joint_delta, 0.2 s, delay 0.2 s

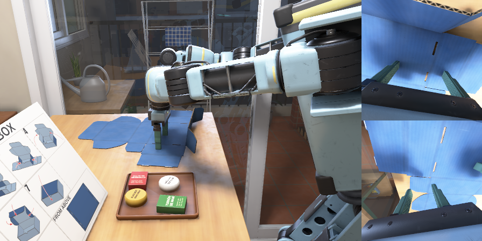R joints 82 24 -51 57 59 -83 -12, 661 -242 68, 19 15 -97, -57 82 2, 50. L joints 96 -5 -97 51 82 -77 71, 550 -39 15, 1 0 -100, -24 97 0, 110. Torso joints 461. Base. Camera 87 892 496, 36 -86 -37, -93 -38 -1

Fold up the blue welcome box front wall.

R509442521354458569621500 L488495494487497511485501 T499 B500500500
